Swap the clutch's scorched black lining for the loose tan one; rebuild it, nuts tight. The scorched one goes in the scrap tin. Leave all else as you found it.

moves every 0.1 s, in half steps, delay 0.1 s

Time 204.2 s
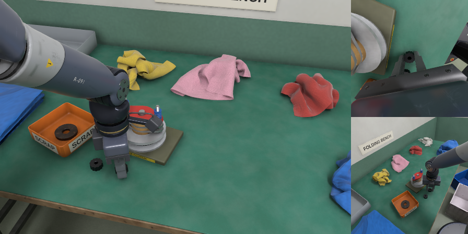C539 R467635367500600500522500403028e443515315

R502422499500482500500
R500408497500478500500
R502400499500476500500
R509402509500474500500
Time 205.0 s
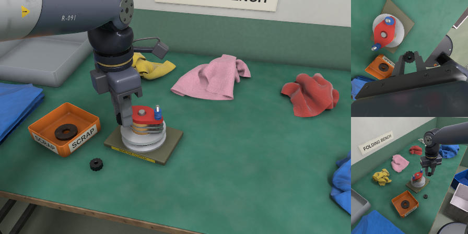C539 R474601375500600500557500418028e440511306

R565494567500474500500
R558504557500478500500
R543510543502482499500
R525518524502486499500
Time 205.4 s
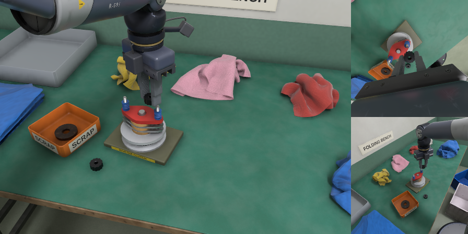C539 R486601388500600500571500429028e448518318

R510522507502490499500
R503514500
R499504498
hold
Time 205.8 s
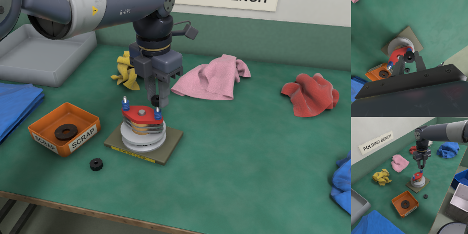C539 R487604390500600500574500432028e449519319

hold
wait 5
R500496497
hold
hold
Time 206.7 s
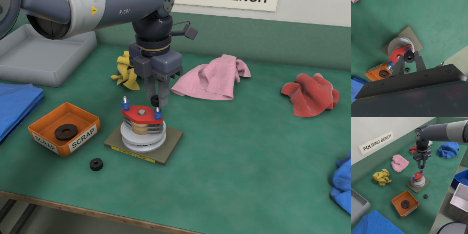C539 R487604389500600500574500432028e449519319

hold
R499508498
R496516498
R496520498
R499518498
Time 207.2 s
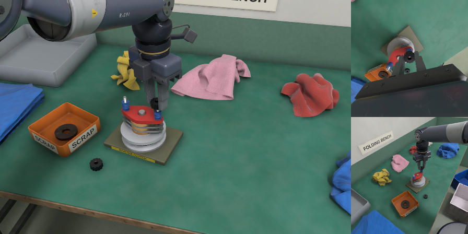C539 R487607389501600500573500432028e449520320

R499512498
R499502498500508500500
R499502498500550500500
R499502498501594502500
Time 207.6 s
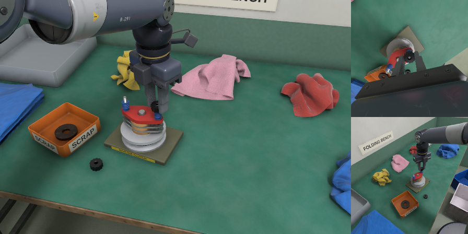C539 R487608389500600500562500422028e449520320

R499502498501614502500
R499502498500620500500
R499500498500622500500
R499500498502620499500
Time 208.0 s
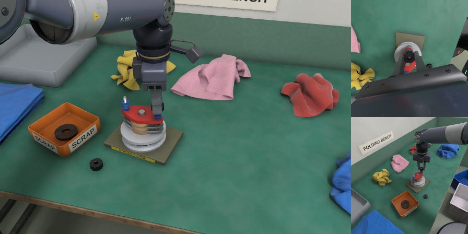C539 R487608389500600500481500402028e450520320

R499500498502620499500
R499500498502620499500
R498500497502620499500
R498500497502620499500
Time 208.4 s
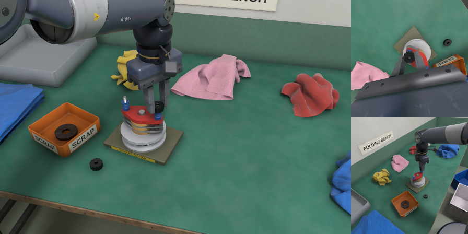C539 R487608389500600500411500454028e450520320

R498500497502620499500
R498500497502620499500
R498500497502618499500
R498500497500618500500
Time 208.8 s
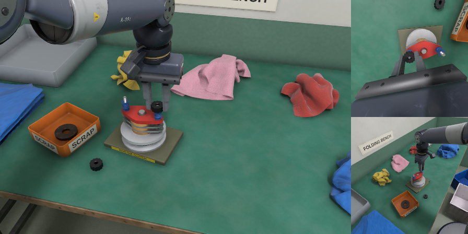C539 R487608389500600500409500540028e449520320

R498500497500618500500
R498500497500620500500
R498500497500618500500
R496500498502620499500
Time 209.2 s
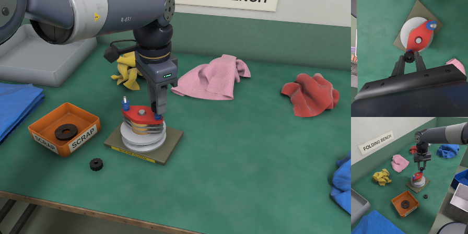C539 R487608389500600500474500597028e450520320

R496500498502618499500
R496500498503618500500
R496500498503618500500
R496500498503620500500
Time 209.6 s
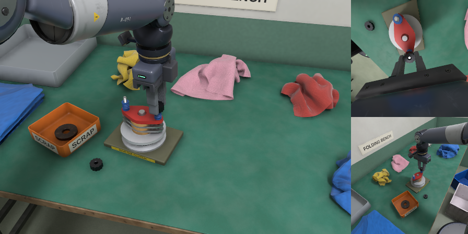C539 R487609389500600500559500581028e449520320

R497500500502620499500
R497498500502618499500
R497498500502618499500
R497498500502610499500
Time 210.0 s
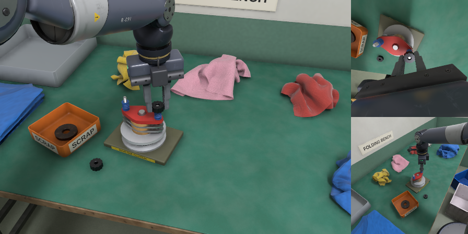C539 R487609389500600500600500506028e450520320

R499498498502572499500
hold
hold
R497498500500500500500
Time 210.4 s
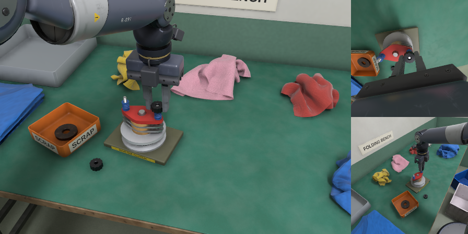C539 R487609389500600500597500474028e450520320

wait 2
R497498500500498500510
R499498498500498500508
R499498498
hold
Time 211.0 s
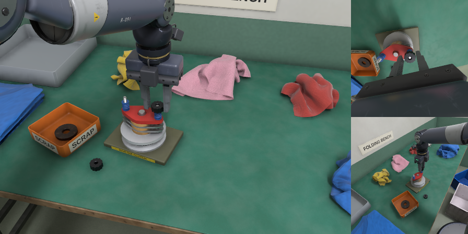C539 R487609389500600500597500475036e450520320

R499500498500492500500
R500500497500450500500
R500498497500406500500
R500498500500386500500
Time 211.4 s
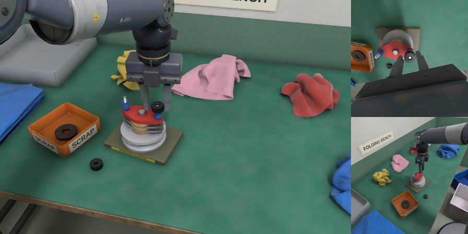C539 R487609389500600500599500511036e449520320

R500498500500382500500
R500500500500382500500
R500498497500382500500
R500498497498380501500
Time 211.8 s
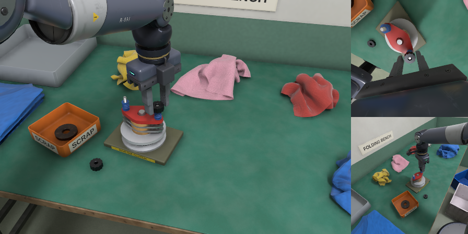C539 R487609389500600500555499584036e449520320

R500498497498380501500
R500500500500382500500
R500500500500382500500
R499498498498380501500
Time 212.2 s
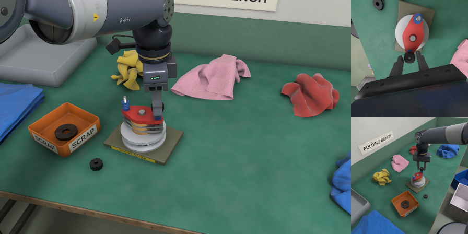C539 R487609390500600500469500595036e449520320

R499498498498380501500
R500498497500380500500
R502500499500380500500
R500498500500382500500
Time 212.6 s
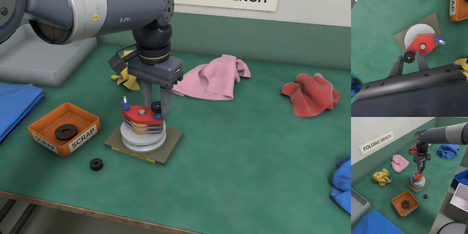C539 R487609389500600500406500535036e449520320

R499498498498380501500
R499498498498382501500
R502500499500380500500
R500500497500380500500
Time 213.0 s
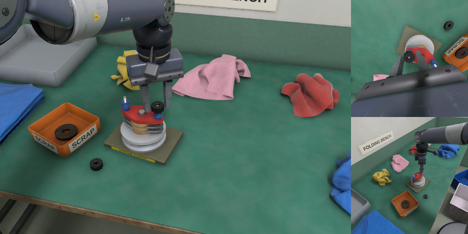C539 R487609390500600500414500449036e450520320

R499500498500382500500
R499498498500380500500
R500498500500388500464
R502498499500432500500
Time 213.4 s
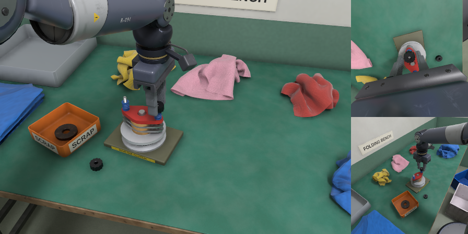C539 R487609390500600500484500401033e450520320

R500500497500476500500
hold
R500500500500508500500
R500500500500550500500
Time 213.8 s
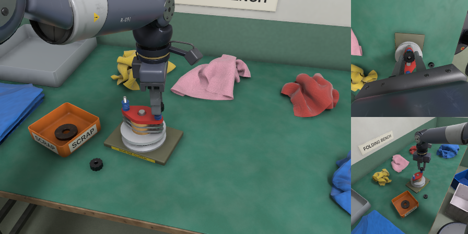C539 R487609389500600500493500400028e450520320

R500500500502594499500
R500500500502616499500
R500500500502620499500
R499500498502618499500
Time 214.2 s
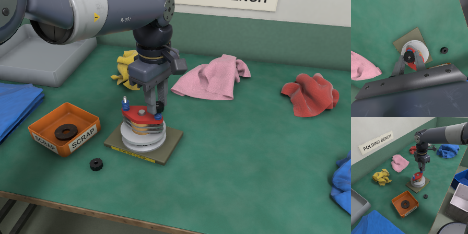C539 R487609390500600500424500435028e450520321

R499500498502620499500
R499500498502620499500
R499500498502620499500
R499500498502618499500
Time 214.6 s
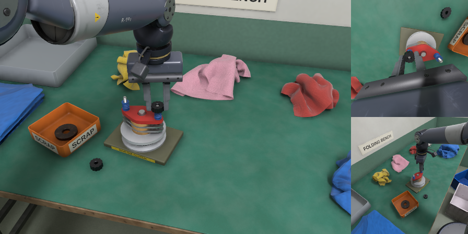C539 R487609390500600500402500518028e450520321

R499500498502618499500
R498500497500620500500
R496500498500622500500
R496500498500618500500
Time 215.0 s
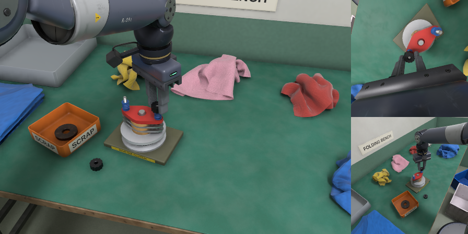C539 R488609390500600500453500588028e450520321

R497500500502618499500
R497500500502620499500
R497500500500620500500
R496500501500620500500
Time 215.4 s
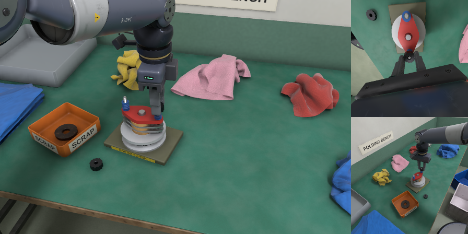C539 R488609389500600500539500592028e450520321

R496500501502618499500
R496500501502618499500
R497500502503620500500
R497500502502618499500
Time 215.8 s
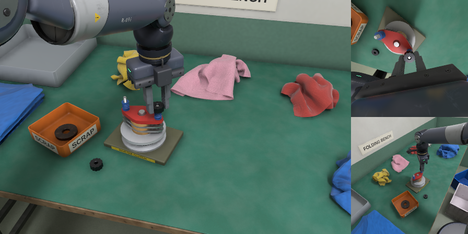C539 R487609389500600500596500527028e450520321

R498500501502610499500
R498500501502568499500
R498500501502524499500
hold
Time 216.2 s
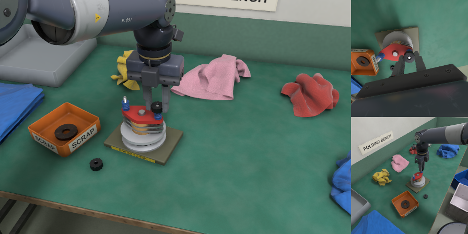C539 R487609389499600499597500475028e450520321

R500500503502500499500
R500500503502500499510
R500500503502500499508
hold
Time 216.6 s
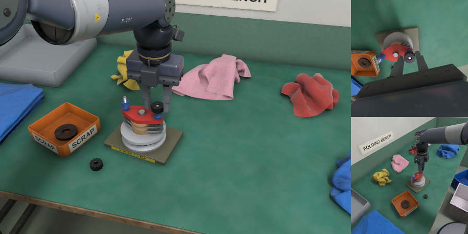C539 R487609390500600500597500474036e450520321

hold
R499498498500490500500
R499498498500450500500
R500498497500406500500
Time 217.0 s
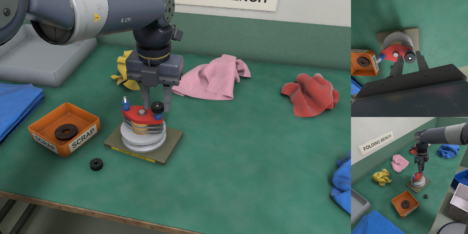C539 R487609390500600500599500489036e450520321

R500498497500384500500
R500498497500382500500
R499498498500380500500
R499500498500380500500
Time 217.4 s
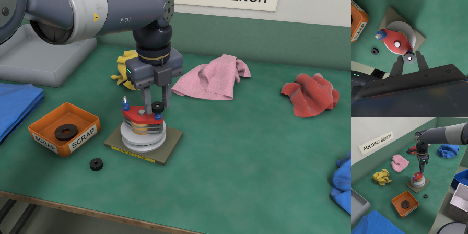C539 R487609390500600500572500570036e449520320

R500500500498382501500
R502498499498380501500
R500498497500380500500
R500498497500380500500
